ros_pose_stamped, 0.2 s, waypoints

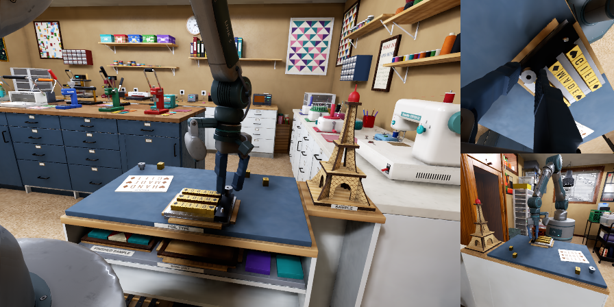R 534 -33 66, -4 5 -100, -70 71 6, 29. Base. Camera 11 -259 340, 89 35 -30, 38 -92 3
pose: {position: {x: 0.5344, y: -0.0328, z: 0.0664}, orientation: {x: 0.381, y: -0.924, z: -0.029, w: 0.008}}
gripper: {position: 0.0291}
base: {forward: 0.0000, left: 0.0000, turn_left: 0.000}

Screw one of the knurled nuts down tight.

pose: {position: {x: 0.5307, y: -0.0388, z: 0.0662}, orientation: {x: 0.596, y: -0.802, z: -0.025, w: 0.020}}
base: {forward: 0.0007, left: 0.0012, turn_left: 0.000}
